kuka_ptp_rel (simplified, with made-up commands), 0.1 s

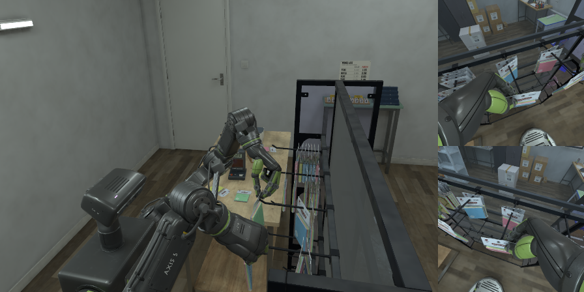R joints 128 30 -67 73 103 -99 65, 451 -91 580, -12 47 -87, 99 1 -13, 0, tips 15 41 124, 24 52 125, 6 53 125, -10 43 56, -22 42 51. L joints 130 36 -70 73 106 -101 62, 446 136 579, -13 -47 -87, -99 -2 15, 0, tips 15 -40 124, 23 -51 125, 7 -52 125, -10 -43 56, -22 -42 51. Torso joints 451. Base. Camera 566 -673 1091, -26 88 -40, 96 26 -4

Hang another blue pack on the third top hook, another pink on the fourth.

R: PTP_REL {A1 -0.58, A2 0.12, A3 -0.03, A4 -0.01, A5 -0.20, A6 0.49, A7 -0.27}
L: PTP_REL {A1 -0.46, A2 -0.11, A3 -0.11, A4 -0.30, A5 -0.34, A6 0.37, A7 -0.44}
L: SET_index({index_x 0.1, index_y -1.0, index_z 0.0})
